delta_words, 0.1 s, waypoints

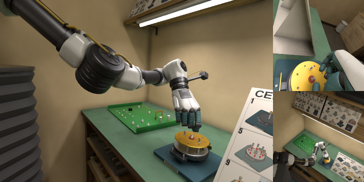R 190 216 477, 11 99 -2, 3 -2 -100, 15, tips 18 26 107, 17 69 107, 7 44 74, -10 40 66, -22 39 59. Base. Camera 323, 1 19 98, 100 -4 0

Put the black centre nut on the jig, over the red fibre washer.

R left 2 up 13 away 5 ccw 9 tipleft 2t500500500i500501500m500500500r500500499l501499499 B500500500
